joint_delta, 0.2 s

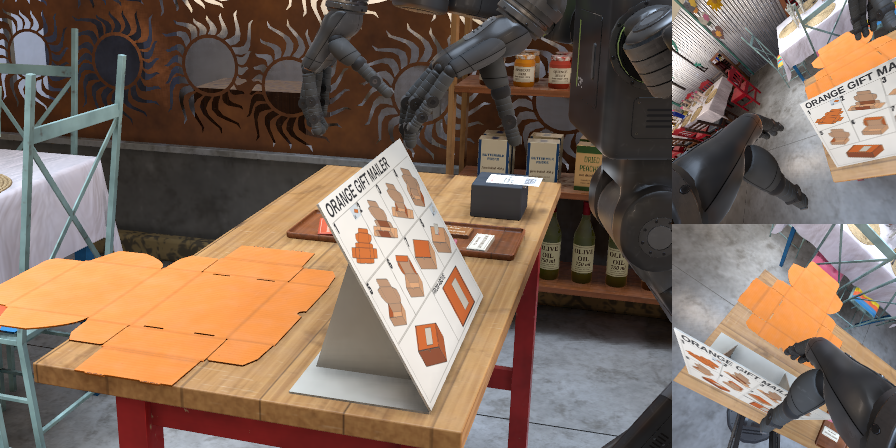R joints 102 -10 -82 60 90 -97 89, 441 169 348, -45 21 -87, 84 -23 -49, 96, tips 15 -12 123, 21 106 124, 4 106 125, -13 107 122, -28 104 102. L joints 55 118 -40 128 101 -58 21, 305 434 364, 0 0 -100, -100 0 0, 96, tips 15 12 123, 21 -106 124, 4 -106 125, -13 -107 122, -28 -104 102. Torso joints 358. Base. Camera 399 1479 574, 5 -96 -29, -100 -5 0

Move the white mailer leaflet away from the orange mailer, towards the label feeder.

R499500500497500501499500t500500500i500500500m500500500r500500500l500500500 L498498501499498499501500 B499500499
